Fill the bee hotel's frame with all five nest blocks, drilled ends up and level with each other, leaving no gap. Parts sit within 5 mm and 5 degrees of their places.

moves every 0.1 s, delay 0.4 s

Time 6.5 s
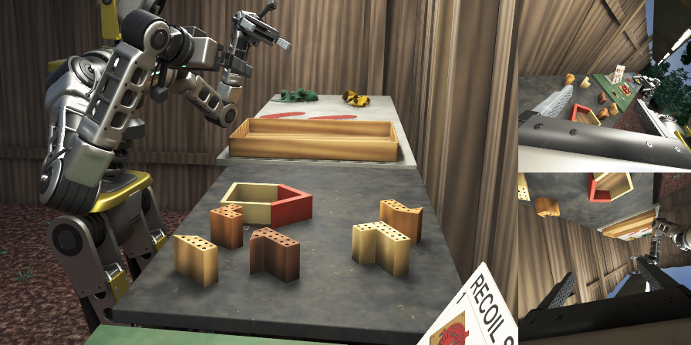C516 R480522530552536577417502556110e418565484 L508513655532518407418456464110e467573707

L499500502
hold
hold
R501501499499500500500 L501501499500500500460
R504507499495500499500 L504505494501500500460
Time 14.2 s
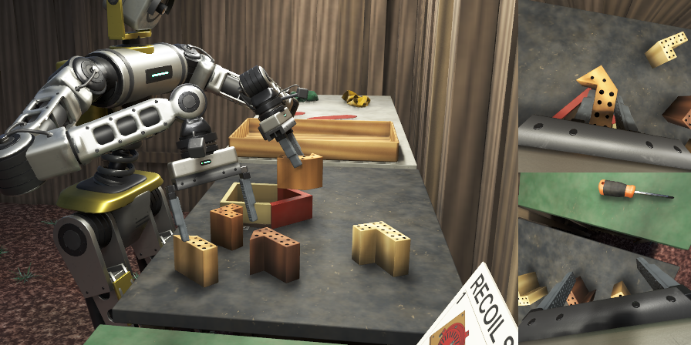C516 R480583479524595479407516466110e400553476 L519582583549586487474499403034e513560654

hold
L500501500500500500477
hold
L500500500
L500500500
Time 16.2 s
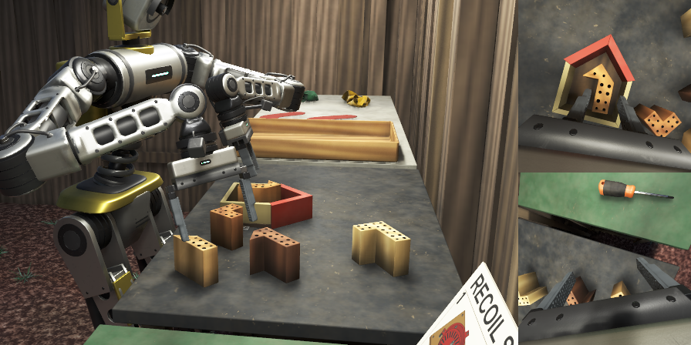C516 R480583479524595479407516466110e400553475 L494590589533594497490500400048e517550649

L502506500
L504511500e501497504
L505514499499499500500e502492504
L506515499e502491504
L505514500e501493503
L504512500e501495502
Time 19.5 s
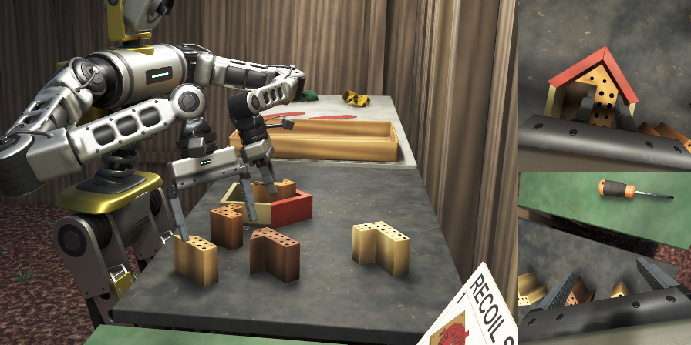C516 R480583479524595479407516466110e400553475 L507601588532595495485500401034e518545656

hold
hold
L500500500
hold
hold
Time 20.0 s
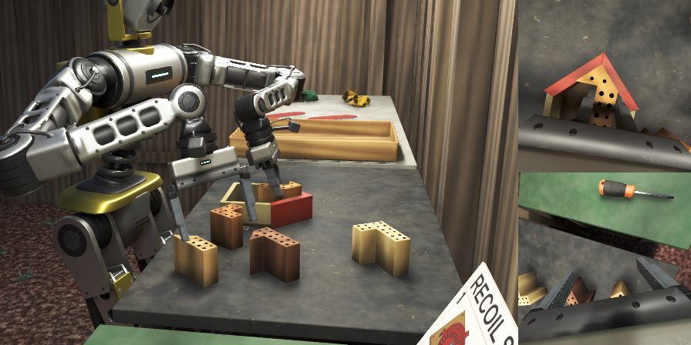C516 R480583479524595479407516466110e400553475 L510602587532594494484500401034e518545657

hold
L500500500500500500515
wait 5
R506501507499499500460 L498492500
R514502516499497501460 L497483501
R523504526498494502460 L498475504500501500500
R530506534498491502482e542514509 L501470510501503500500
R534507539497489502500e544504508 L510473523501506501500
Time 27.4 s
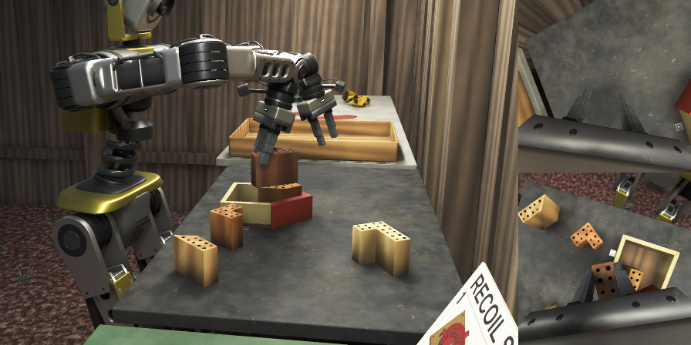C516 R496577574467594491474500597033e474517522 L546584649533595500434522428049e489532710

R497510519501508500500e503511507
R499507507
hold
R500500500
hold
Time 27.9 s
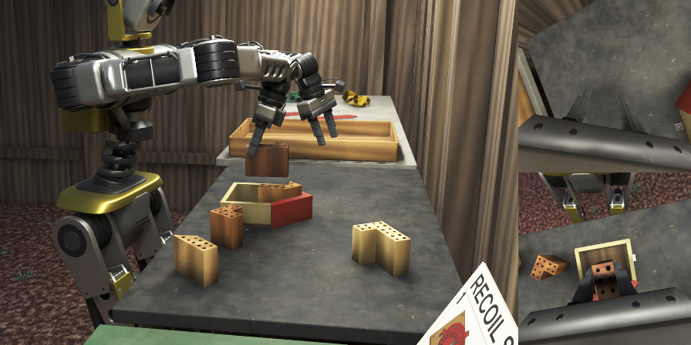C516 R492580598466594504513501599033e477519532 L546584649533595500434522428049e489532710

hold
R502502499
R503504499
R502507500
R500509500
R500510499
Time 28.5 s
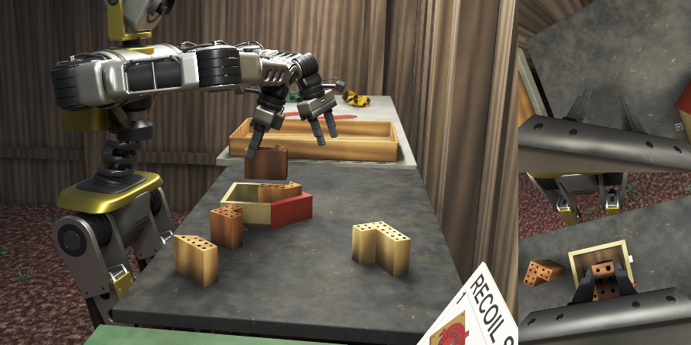C516 R492581600466594505516500599033e478521533 L546584649533595500434522428049e489531710

R500509498
R500508498
R499508499
R500508499
R500509499
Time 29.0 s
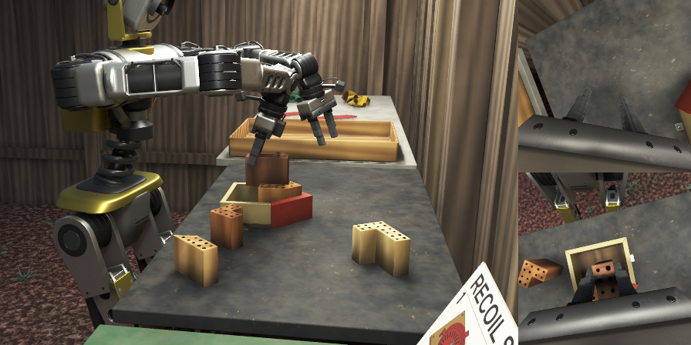C516 R493586599466594505516500599033e478523533 L546584649533595500434522428049e489531710

R501512500
R500515500
R500516500
R501516500500500499500
R501515501
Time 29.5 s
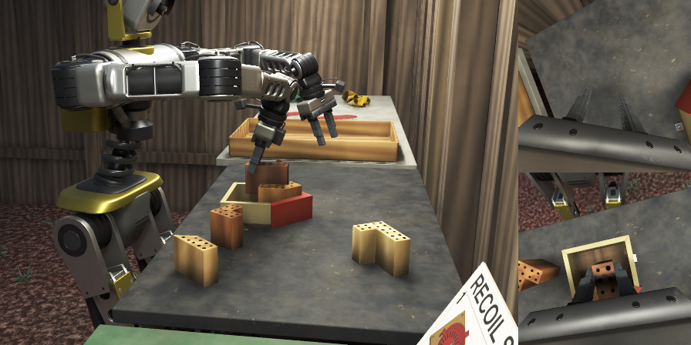C516 R492591599466594505516500599033e478526533 L546584649533595500434522428049e489531710

R501512501
R501509500
R500506499
hold
R500500500
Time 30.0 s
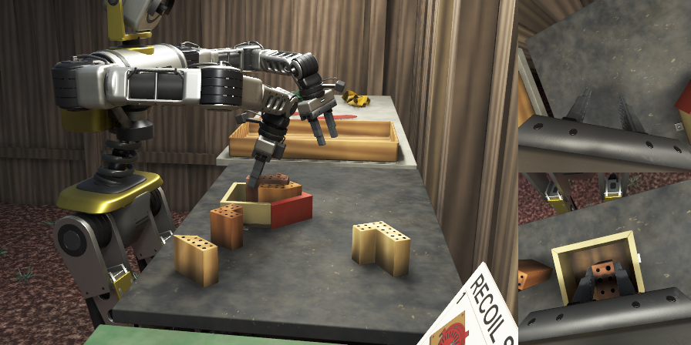C516 R493600599466594505516500599033e478531534 L546584649533595500434522428049e489531710

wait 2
R500501500500500500540
R500501500500500500540
R500500500500500500540
R500500500500500500521
hold
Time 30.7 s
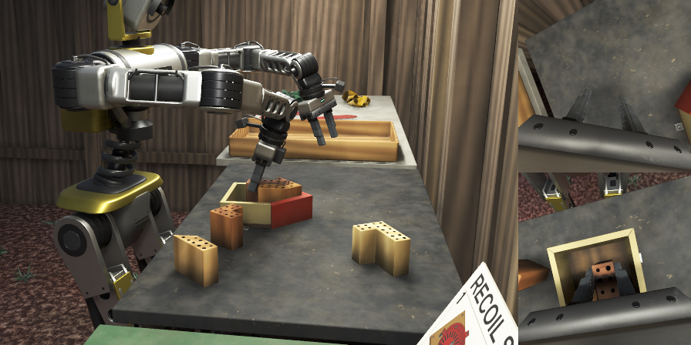C516 R493602599466594505516500599033e478532534 L546584649533595500434522428049e489531710

R500500500
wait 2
R501490500
R504480499
R509473494498502498500
R515470488496505495500
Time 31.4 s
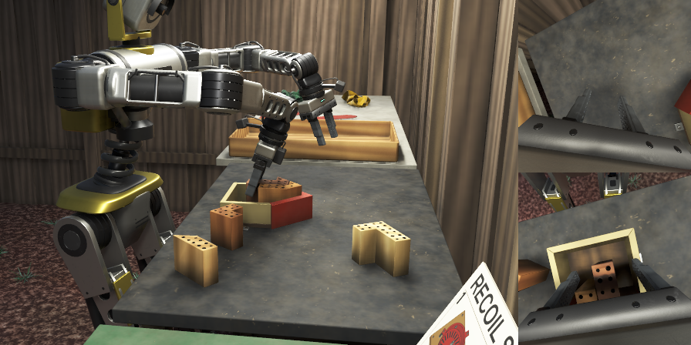C516 R493603599466594505516500599095e478533534 L546584649533595500434522428049e489531710

R526475476495510489500
R535485466494514483500
R538494463496516478500
R537499464499517474500
R537500464502518474500
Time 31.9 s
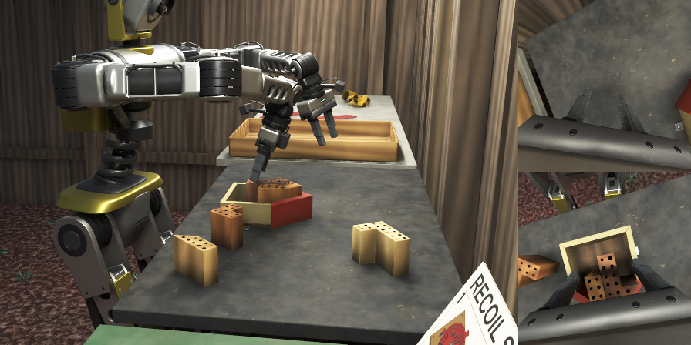C516 R497592596470595504520502598095e478525533 L546584649533595500434522428049e489531710

R537500463504519477500
R537501460502521485500
R536501457500523494500
R535502455494523503500
R533502454489523508500
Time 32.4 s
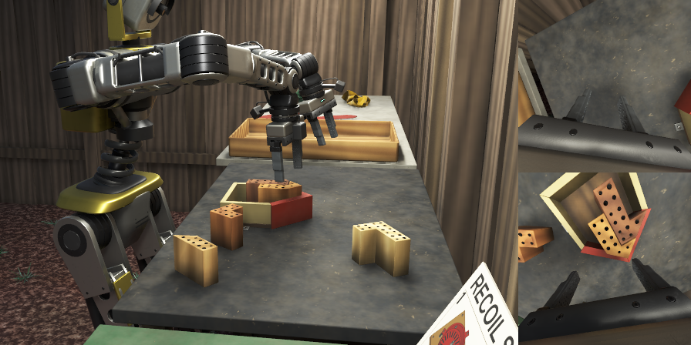C516 R517588577513599503548492587095e471515517 L546584649533595499434522428049e489531710

R532502455486522507500
R532502455485521504500
R530505457487517500500
R528507462490513497500
R520510473494508496500
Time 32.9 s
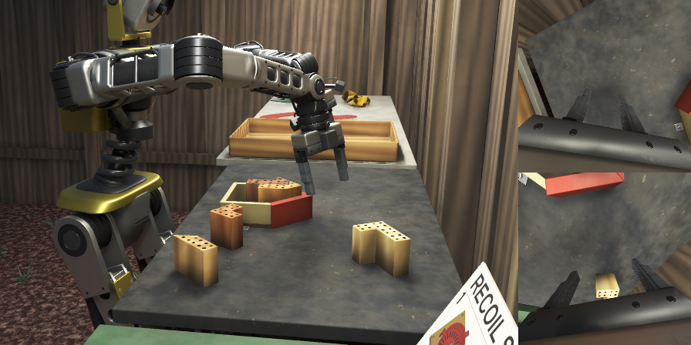C516 R537588552519597487580492560095e471517515 L546584649533595500434522428049e489531710

R511512484497503497500
R505508493499501498500
hold
hold
hold
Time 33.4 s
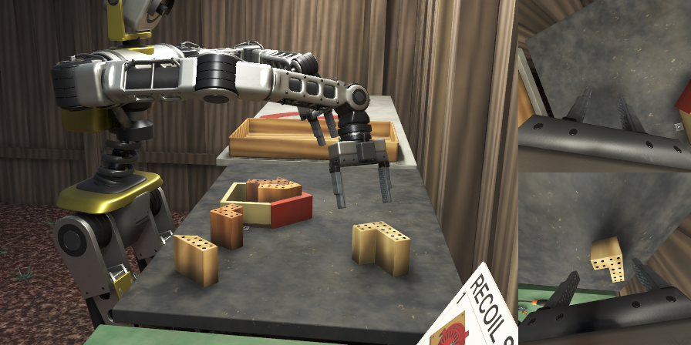C516 R552592530512592464594501534095e478527530 L546584649533595500434522428049e489531710

R501506498
R502512496
R502515495
R502515493
R502514494
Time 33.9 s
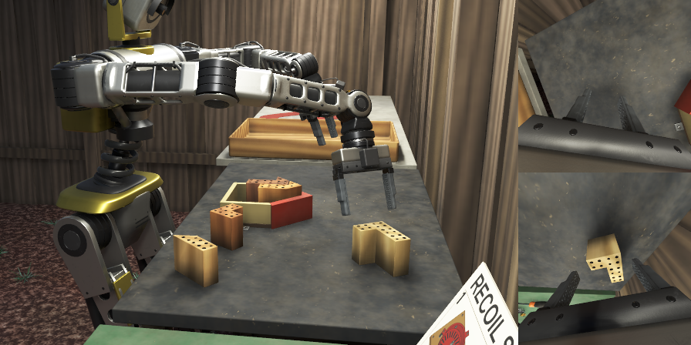C516 R553593529513592463594500533095e478528531 L546584649533595500434522428049e489531710

R502512495
R502510496500499500500
R501509497
R501505498
hold
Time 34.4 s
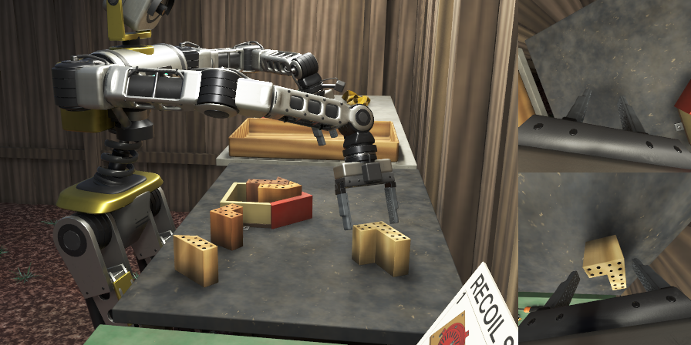C516 R554601526513592463594500533095e478534532 L546584649533595500434522428049e489531710

hold
hold
R500500500500500500460
R500500500500500500460
R500500500500500500460
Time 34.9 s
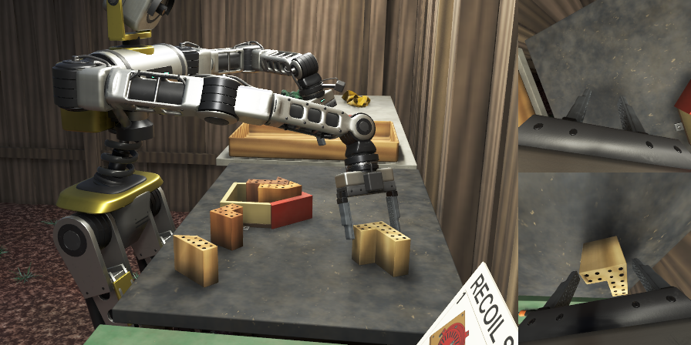C516 R555604524513592463594500534095e478537534 L546584649533595500434522428049e489531710

R500500500500500500490
R500500500500500500490
R500500500500500500490
hold
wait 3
R500491500
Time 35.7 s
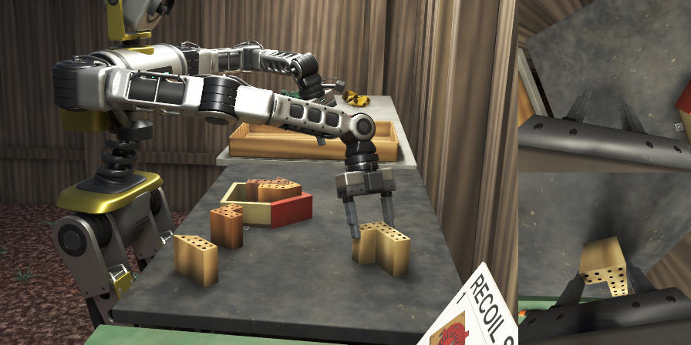C516 R555604524513592463594500534069e478537534 L546584649533595500434522428049e489531710

R500480500500499500500
R499465501500496500500
R496456506500493500500
R489454513500491500500
R482459522500489500500
R475470530500487500500e487464481
R469482536500486500500e487470485
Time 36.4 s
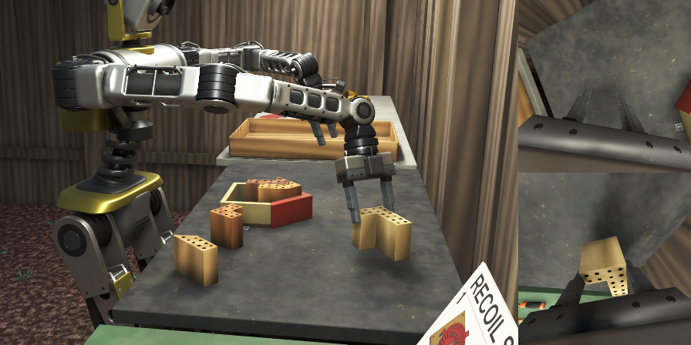C516 R554594525515592464592500538069e478530530 L546584649532595500434522428049e489531710

R466492540500485501500e489478490
R466497541500484501500
R466500541500484500500
R466500542501484500500
R466500542500483501500
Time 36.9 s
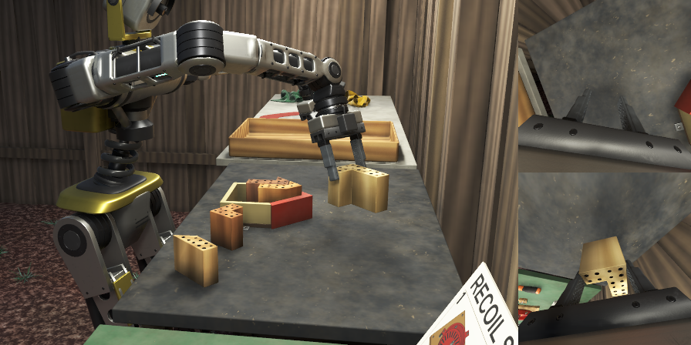C516 R541577540523592468581500559069e471511519 L546584649532595500434522428049e489531710

R466500542500483500500
R466500542500484500500
R466500541500484500500
R465500541500485500500e503492517
R465500541501486500500e503492521
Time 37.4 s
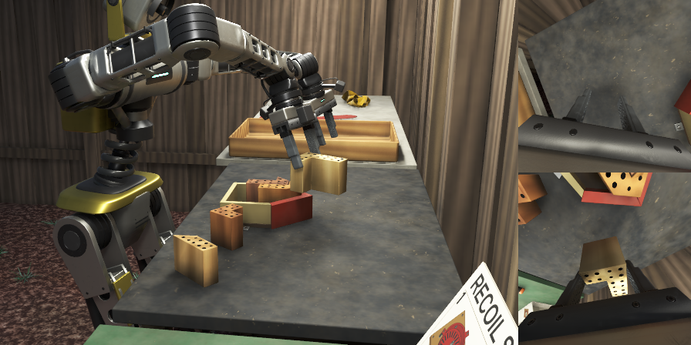C516 R523577563532592477558501582069e468504518 L546584649533595500434522428049e489532710

R465500541500487501500e504494524
R466500541500487501500e505496527
R467502539500489500500
R470505534501492500500
R479508524501495500500
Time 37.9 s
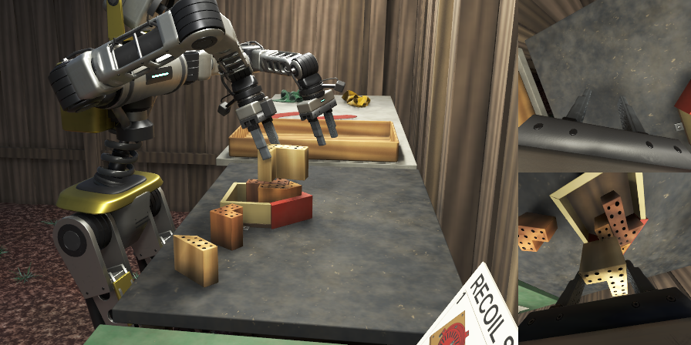C516 R503577586537592487532500595069e469499526 L546584649532595500434522428049e489532710

R489509513500497500500
R495506506
hold
R500500500
hold
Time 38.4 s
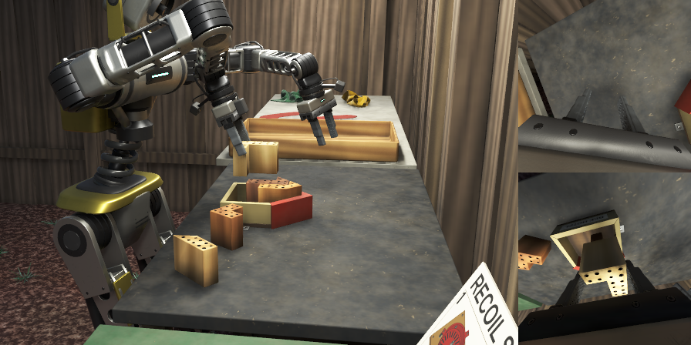C516 R488580604538592493516500599069e472499542 L546584649533595500434522428049e489531710

hold
R500502500
R500505500501500499500
R500507500
R500509500
R500510499
R501509498
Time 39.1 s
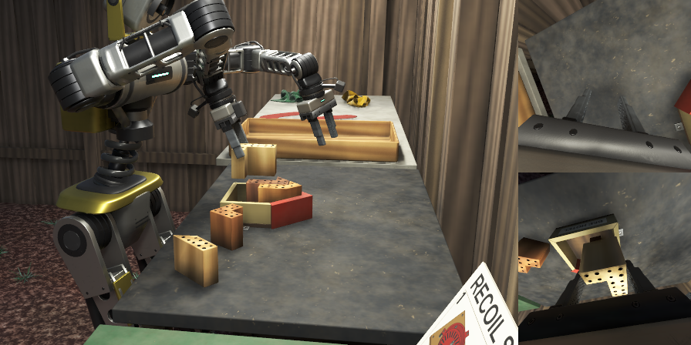C516 R488581605538592494516500599069e473500543 L546584649533595500434522428049e489531710

R501508497
R501507498
R500508499
R500509499
R500512500
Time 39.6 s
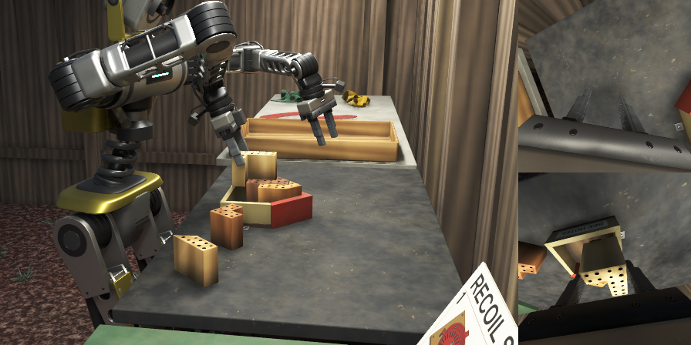C516 R488586604539592494516499599069e474503544 L546584649533595500434522428049e489531710

R500515501
R500516501
R500516501e504514504
R499515501e505517501
R500512500e504517500
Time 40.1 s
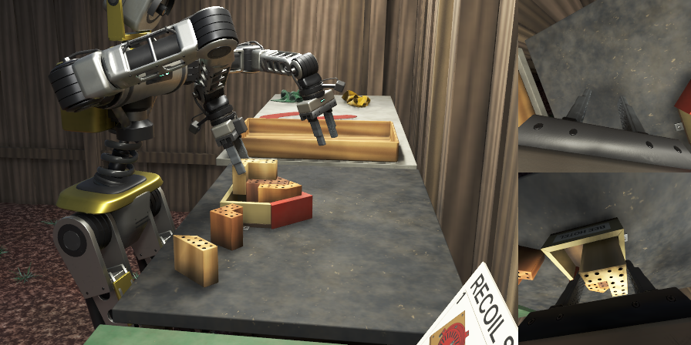C516 R488592604539592494516499599069e475506545 L546584649533595500434522428049e489531710

R500512500e503516498
R500513500e503516495
Re502510495
R500500500
hold
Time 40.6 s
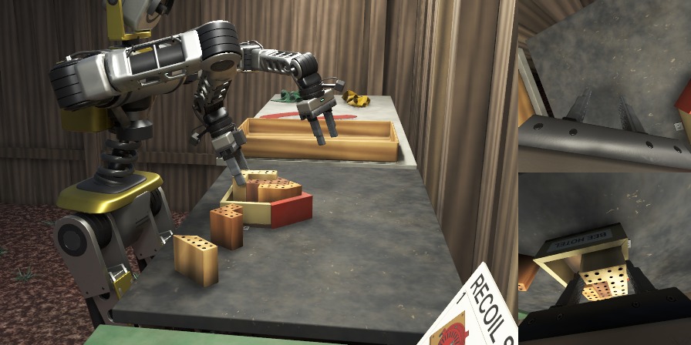C516 R488599604540591492516501599069e477512547 L546583649533594500434522428049e489531710

hold
hold
hold
hold
hold
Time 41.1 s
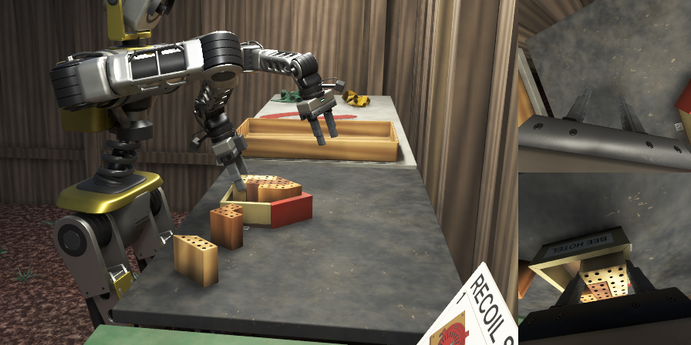C516 R488602604539592494516500599069e478516545 L546584649533595500434522428049e489531710

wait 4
R500500500500500500514
hold
hold
hold
R498491500 L500500500500500500511
R496482500 L499500499
R495473495498497500500 L495500493
R495468487497493501500 L490501484
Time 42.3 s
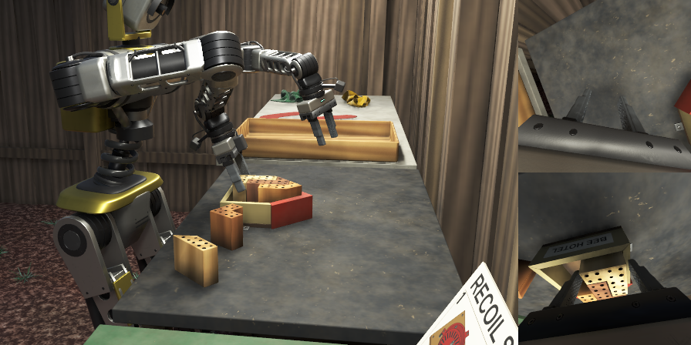C516 R488602604539592494516500599083e478516545 L546584649533595500434522428049e489531710

R496474471495488503500 L483501473499500501500
R497483456494484504500 L477502464498500501500
R499491449494481504500 L473502458497501501500
R500496448495478505500e475490443 L471502456497501502500
R500499448495475505500e469492443 L471502456496501502500
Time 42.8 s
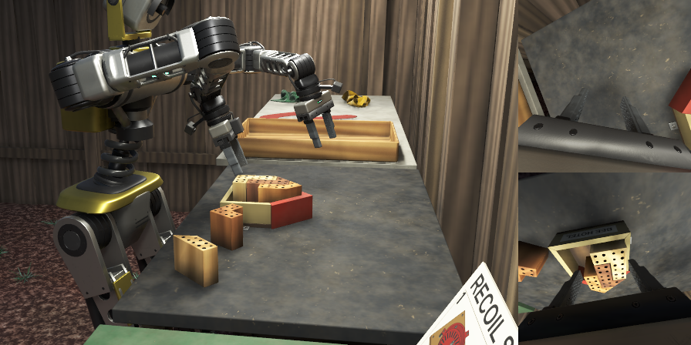C516 R486589600539592494508503600083e476509540 L543584644532595499434522428060e491532709

R500500447494474504500 L471502455495501502500
R500499447493472504500 L470502455494501503500e522502470
R500499447491471503500 L470502455494501504500e522503466
R500499446489471502500 L471503455494501504500e521504463
R499499446488471502500e458500470 L471502456494501503500e519507460
